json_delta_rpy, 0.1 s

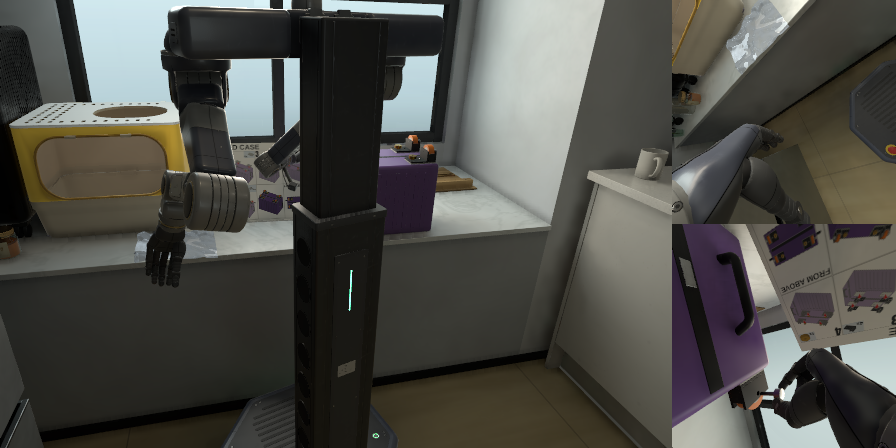R 572 -300 967, 1 -91 41, 85 -20 -48, 4, tips 15 34 124, 16 60 125, 7 44 65, -10 43 57, -22 41 52. L 127 306 814, -44 26 -86, -90 -4 44, 96, tips 15 12 123, 21 -106 124, 4 -106 125, -13 -107 122, -28 -104 102. Base. Camera -862 444 1392, 79 -46 -41, -50 -87 3

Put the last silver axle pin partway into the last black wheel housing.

{"right": {"position": {"x": -0.2, "y": -1.1, "z": 0.1}, "grip": 0.00}}
